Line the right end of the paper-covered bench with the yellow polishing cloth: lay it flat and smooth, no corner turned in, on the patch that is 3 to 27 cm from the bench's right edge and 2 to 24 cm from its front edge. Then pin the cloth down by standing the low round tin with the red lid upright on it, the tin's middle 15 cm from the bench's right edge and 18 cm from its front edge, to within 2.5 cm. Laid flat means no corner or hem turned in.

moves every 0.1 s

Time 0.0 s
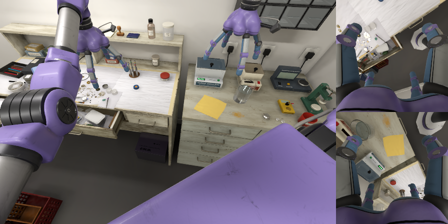C551 R572591398500600500400500497195t500390679i609500679m500609679r391500679 L428604393500600500600500503195t500610679i610500679m500390679r390500679

Rt500497498i498500500m500498500r502500500
Rt500479488i489500502m500489502r511500502
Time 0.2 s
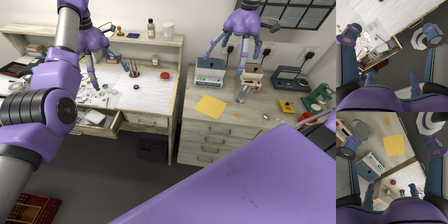C551 R572591398500600500400500497195t500388678i608500679m500608679r392500679 L428604393500600500600500503195t500610679i610500679m500390679r390500679

Rt500478487i472500506m500472506r528500506
Ri472500506m500472506r528500506
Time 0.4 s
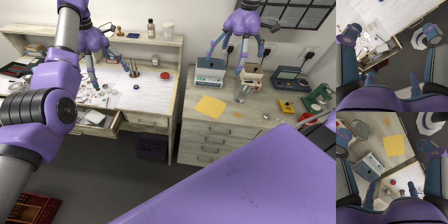C551 R572591398500600500400500497195t500371668i591500683m500591683r409500683 L428604393500600500600500503195t500610679i610500679m500390679r390500679

Ri472500503m500472503r528500503
Ri472500501m500472501r528500501
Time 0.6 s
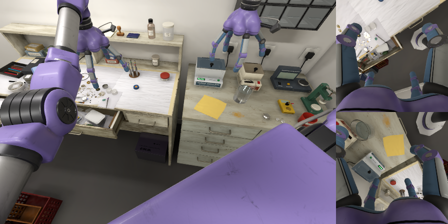C551 R572591398500600500400500497187t500368666i575500685m500575685r425500685 L428604393500600500600500503195t500610679i610500679m500390679r390500679

Ri472500499m500472499r528500499
Ri473500496m500473496r527500496
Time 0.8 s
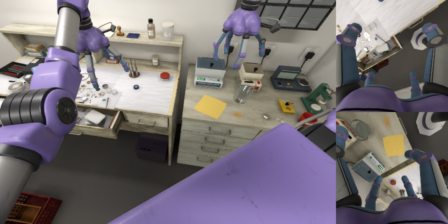C551 R572591398500600500400500497169t500368666i557500685m500557685r443500685 L428604393500600500600500503195t500610679i610500679m500390679r390500679

Ri474500495m500473494r526500495
Rt500498499i477500495m500474492r523500495
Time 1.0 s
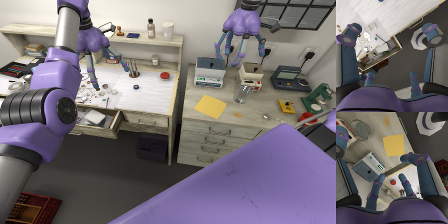C551 R572591398500600500400500497153t500367665i541500681m500540681r459500681 L428604393500600500600500503195t500610679i610500679m500390679r390500679

Rt500496499m500475490
Rt500496498m500476488
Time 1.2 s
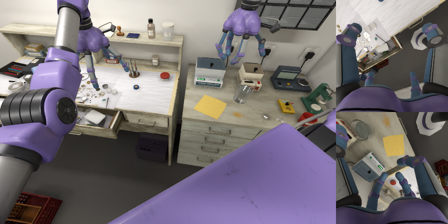C551 R572591398500600500400500497143t500365665i533500680m500528676r467500680 L428604393500600500600500503195t500610679i610500679m500390679r390500679

Rt500497499m500477487
Rm500479486
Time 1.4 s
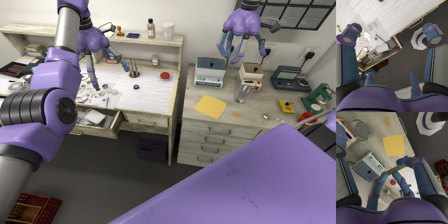C551 R572591398500600500400500497128t500363664i530500679m500510666r470500679 L428604393500600500600500503195t500610679i610500679m500390679r390500679

R497503503500501503500m500480484
R492508508501503507500m500482483
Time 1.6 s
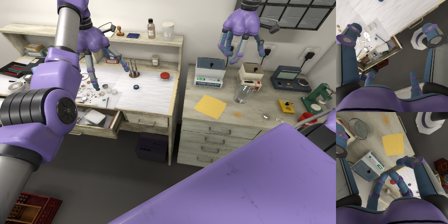C551 R571592399497600500400497498116t500362664i530500679m500498656r470500679 L428604393500600500600500503195t500610679i610500679m500390679r390500679

R487514513502505512500m500483482
R484518517502506515500m500485481
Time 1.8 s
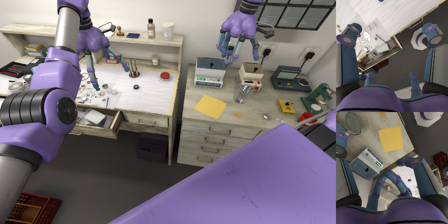C551 R568595402487599502401487502106t500362664i530500679m500488645r470500679 L428604393500600500600500503195t500610679i610500679m500390679r390500679

R482520518502507517500m500487480
R481520519502508518500m500489479
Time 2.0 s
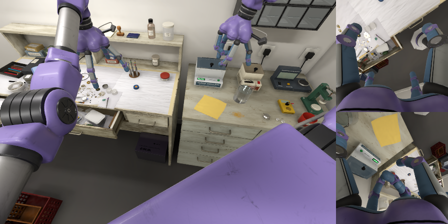C551 R563599406475597504403475507098t500362664i530500679m500480633r470500679 L428604393500600500600500503195t500610679i610500679m500390679r390500679

R481520518502508518500m500492481
R481519518503508517500m500496485
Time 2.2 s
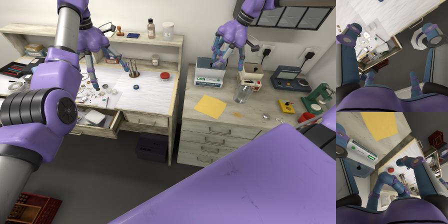C551 R559603410463593507408463512093t500362664i530500679m500475621r470500679 L428604393500600500600500503195t500610679i610500679m500390679r390500679

R482519517503509517500m500499490
R483519516503509517500m500500495
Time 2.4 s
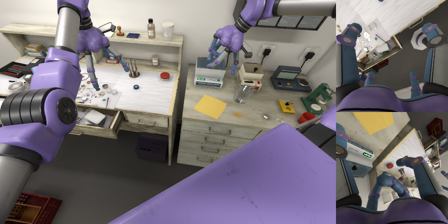C551 R555607413453588511414452517092t500362664i530500679m500474614r470500679 L428604393500600500600500503195t500610679i610500679m500390679r390500679

R483519515503509518500
R483518514503510517500
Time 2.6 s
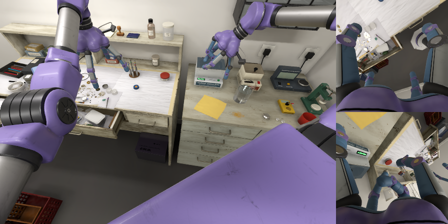C551 R551611416443581516422441522092t500362664i530500679m500474614r470500679 L428604393500600500600500503195t500610679i610500679m500390679r390500679

R484518513503510517500
R484517512503510517500
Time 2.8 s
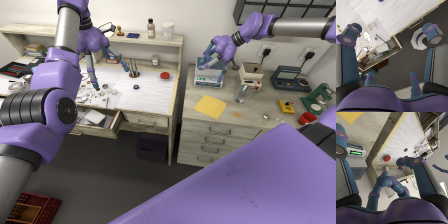C551 R547615419435573522432432526092t500362664i530500679m500474614r470500679 L428604393500600500600500503195t500610679i610500679m500390679r390500679

R485517511503511516500
R486516509503511515500
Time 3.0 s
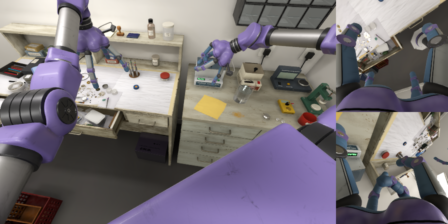C551 R544618422429565529442424530092t500362664i530500679m500474614r470500679 L428604393500600500600500503195t500610679i610500679m500390679r390500679

R487515507503512515500
R487514506503512515500
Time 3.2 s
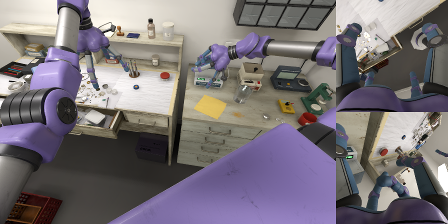C551 R541621423426556536454418533092t500362664i530500679m500474614r470500679 L428604393500600500600500503195t500610679i610500679m500390679r390500679

R487512505503512515500
R487510504502513514500
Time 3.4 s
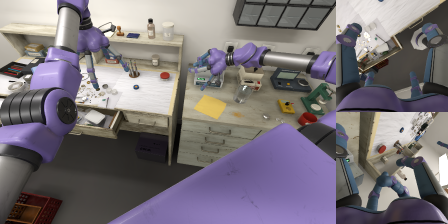C551 R538623424424547544466413535092t500362664i530500679m500474614r470500679 L428604393500600500600500503195t500610679i610500679m500390679r390500679

R489509502501513513500
R490508501501514512500
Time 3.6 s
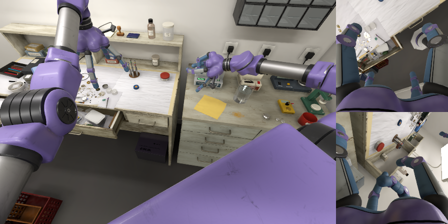C551 R536624425424540551478410537092t500362664i530500679m500474614r470500679 L428604393500600500600500503195t500610679i610500679m500390679r390500679

R490505500500515511500
R492503500498516510500
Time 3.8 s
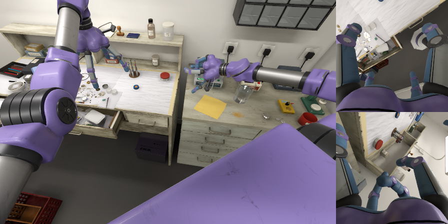C551 R534625425427534560490409540092t500362664i530500679m500474614r470500679 L428604393500600500600500503195t500610679i610500679m500390679r390500679

R494503499497517508500
R497503498495517505500
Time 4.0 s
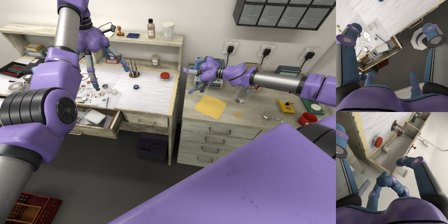C551 R533626425434532568500410543092t500362664i530500679m500474614r470500679 L428604393500600500600500503195t500610679i610500679m500390679r390500679

R500503497493517503500
R502502497491517502500
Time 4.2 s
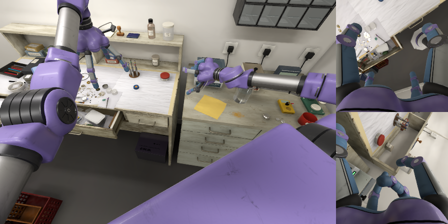C551 R534626425442535573507412548092t500362664i530500679m500474614r470500679 L428604393500600500600500503195t500610679i610500679m500390679r390500679

R503503496490516500500
R504501495489516499500
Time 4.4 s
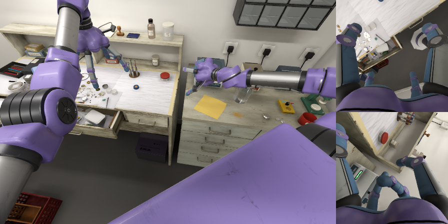C551 R535627424450541577513416553092t500362664i530500679m500474614r470500679 L428604393500600500600500503195t500610679i610500679m500390679r390500679

R506501494488515499500
R507500493488515498500
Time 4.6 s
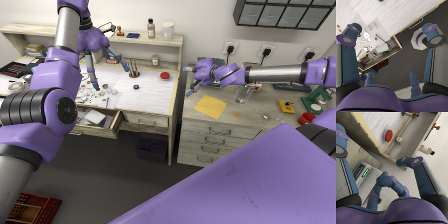C551 R537627423459548578520421559092t500362664i530500679m500474614r470500679 L428604393500600500600500503195t500610679i610500679m500390679r390500679

R509500491487514498500
R511500490486514498500
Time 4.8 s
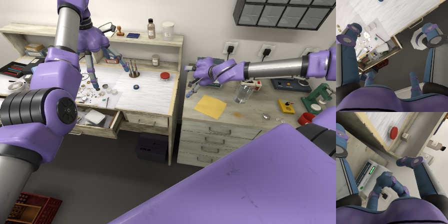C551 R539628421468556576525427564092t500362664i530500679m500474614r470500679 L428604393500600500600500503195t500610679i610500679m500390679r390500679

R513501488486513498500
R514504488485512498500
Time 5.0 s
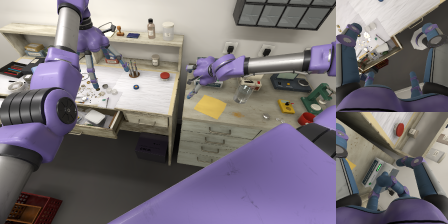C551 R542628418476564573530434569092t500362664i530500679m500474614r470500679 L428604393500600500600500503195t500610679i610500679m500390679r390500679

R515508486484511499500
R517512486484511498500
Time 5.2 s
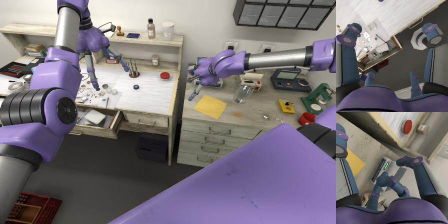C551 R546631415482573566535442573092t500362664i530500679m500474614r470500679 L428604393500600500600500503195t500610679i610500679m500390679r390500679

R517516484484510498500
R517517484484510498500
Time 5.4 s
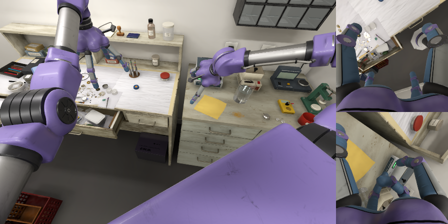C551 R549635411488580559540450577092t500362664i530500679m500474614r470500679 L428604393500600500600500503195t500610679i610500679m500390679r390500679

R519516484483510498500
R519515485483509498500
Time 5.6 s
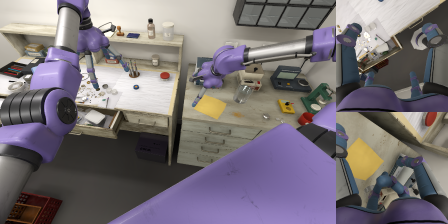C551 R554639407493587549545459579092t500362664i530500679m500474614r470500679 L428604393500600500600500503195t500610679i610500679m500390679r390500679

R519516485483509498500
R519516485482509498500
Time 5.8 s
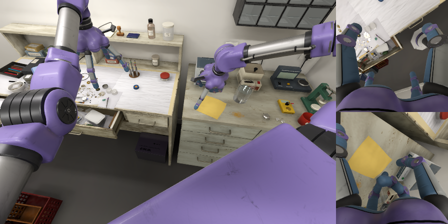C551 R558642403497592538550468581092t500362664i530500679m500474614r470500679 L428604393500600500600500503195t500610679i610500679m500390679r390500679

R517514486483507498500
R514512488486506498500
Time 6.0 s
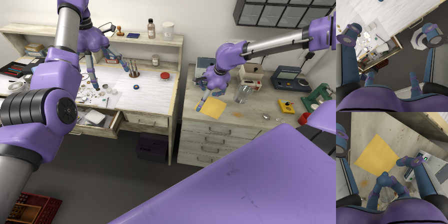C551 R561645400499596527553477582092t500362664i530500679m500474614r470500679 L428604393500600500600500503195t500610679i610500679m500390679r390500679

R510509492490504499500
R505503497
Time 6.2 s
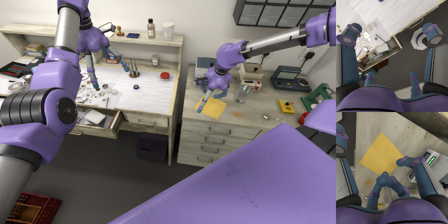C551 R563647398500598521555482581092t500362664i530500679m500474614r470500679 L428604393500600500600500503195t500610679i610500679m500390679r390500679

hold
hold
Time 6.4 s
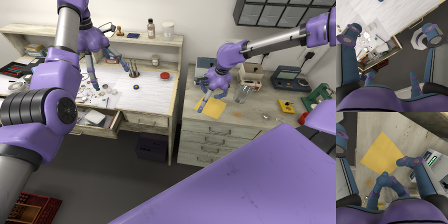C551 R563647398500598521555482581092t500362664i530500679m500474614r470500679 L428604393500600500600500503195t500610679i610500679m500390679r390500679

hold
hold
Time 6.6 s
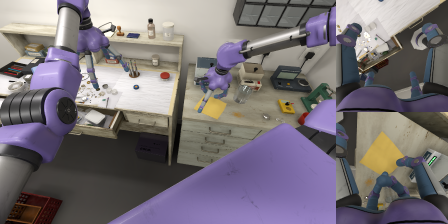C551 R563647398500598521555482581092t500362664i530500679m500474614r470500679 L428604393500600500600500503195t500610679i610500679m500390679r390500679

R501500500
R502500500500501500500
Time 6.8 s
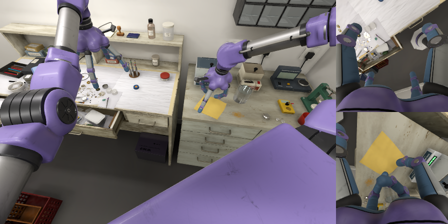C551 R563647398501598521555482581092t500362664i530500679m500474614r470500679 L428604393500600500600500503195t500610679i610500679m500390679r390500679

R503499500
R505499500
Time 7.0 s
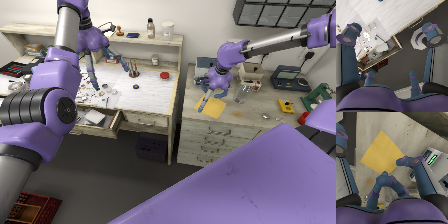C551 R564647398501598521556482581092t500362664i530500679m500474614r470500679 L428604393500600500600500503195t500610679i610500679m500390679r390500679

R506499500500501499500
R507499500
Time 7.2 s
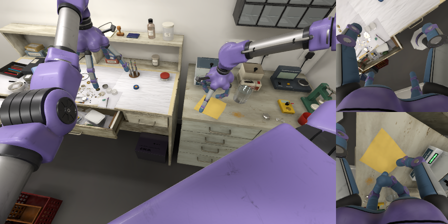C551 R566646398502598521556482581092t500362664i530500679m500474614r470500679 L428604393500600500600500503195t500610679i610500679m500390679r390500679

R507498500500501500500
R508499499500501500500
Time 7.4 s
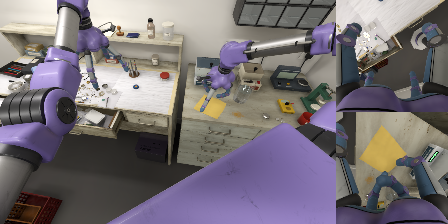C551 R567646398501598521557482580092t500362664i530500679m500474614r470500679 L428604393500600500600500503195t500610679i610500679m500390679r390500679

R507499499
R506499499500501500500
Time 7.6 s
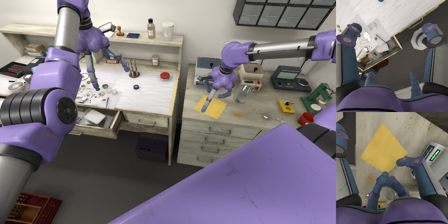C551 R569646398502598521557482580092t500362664i530500679m500474614r470500679 L428604393500600500600500503195t500610679i610500679m500390679r390500679

R506500499
R506501499500501499500
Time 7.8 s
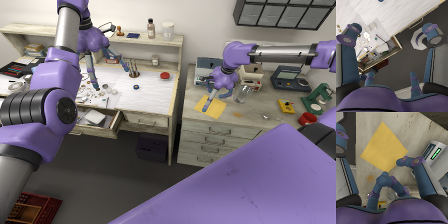C551 R570646398501598520558483580092t500362664i530500679m500474614r470500679 L428604393500600500600500503195t500610679i610500679m500390679r390500679

R504501499500501499500
R503501499
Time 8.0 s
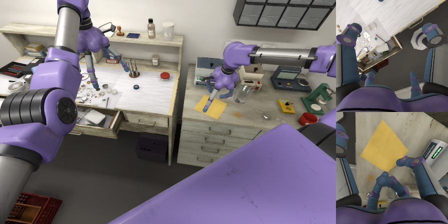C551 R571646397502598520558482579092t500362664i530500679m500474614r470500679 L428604393500600500600500503195t500610679i610500679m500390679r390500679

R501502499
R499502499
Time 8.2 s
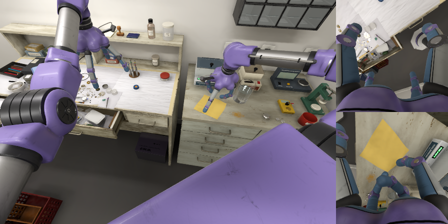C551 R571647397502598520558482579092t500362664i530500679m500474614r470500679 L428604393500600500600500503195t500610679i610500679m500390679r390500679

R497502499
R497502500499500500500
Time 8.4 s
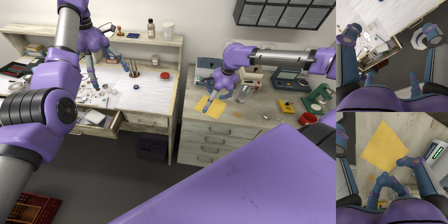C551 R570647397502598520559482579092t500362664i530500679m500474614r470500679 L428604393500600500600500503195t500610679i610500679m500390679r390500679

R495501501499499500500
R492500501
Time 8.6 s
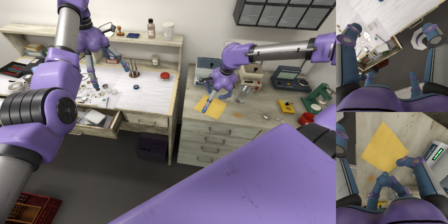C551 R569647397502598520558483580092t500362664i530500679m500474614r470500679 L428604393500600500600500503195t500610679i610500679m500390679r390500679

R493500500500499501500
R493500501
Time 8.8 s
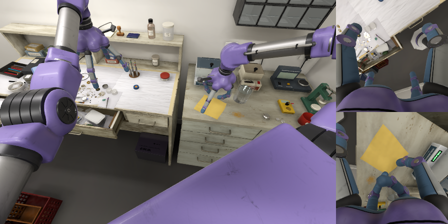C551 R567647397502598520558483580092t500362664i530500679m500474614r470500679 L428604393500600500600500503195t500610679i610500679m500390679r390500679

R492500502500499501500
R493500502500498500500
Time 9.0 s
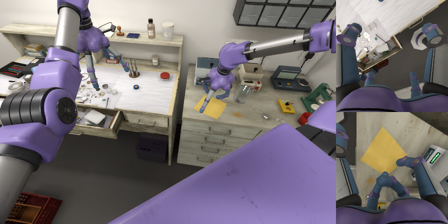C551 R566647398501598520557483580092t500362664i530500679m500474614r470500679 L428604393500600500600500503195t500610679i610500679m500390679r390500679

R494500501
R494500501501499500500
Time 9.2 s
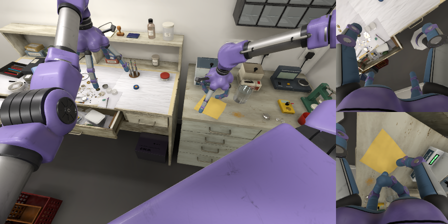C551 R565647398501598520556482581092t500362664i530500679m500474614r470500679 L428604393500600500600500503195t500610679i610500679m500390679r390500679

R495499501
R497500500
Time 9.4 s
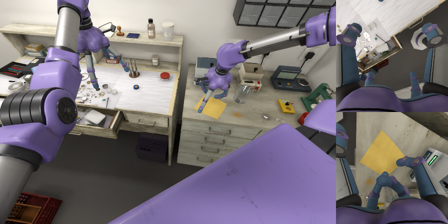C551 R564647398501598521556482581092t500362664i530500679m500474614r470500679 L428604393500600500600500503195t500610679i610500679m500390679r390500679

R498500500
hold
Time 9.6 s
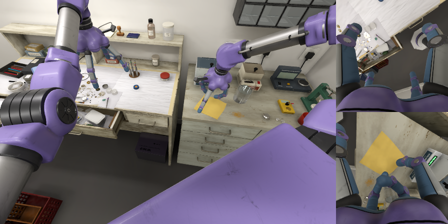C551 R563647398501598521556482581092t500362664i530500679m500474614r470500679 L428604393500600500600500503195t500610679i610500679m500390679r390500679

hold
hold
R501489498500500499500
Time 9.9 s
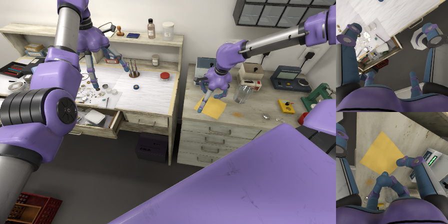C551 R563647398501598521556482581092t500362664i530500679m500474614r470500679 L428604393500600500600500503195t500610679i610500679m500390679r390500679

R502476496501500498500
R502465493502500496500
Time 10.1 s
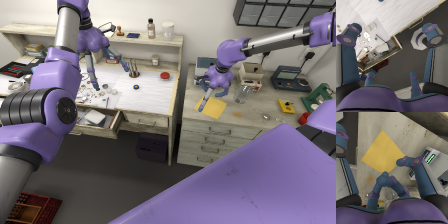C551 R564644397502598521556481581092t500362664i530500679m500474614r470500679 L428604393500600500600500503195t500610679i610500679m500390679r390500679

R501463493502499496500
R494477498502499502500
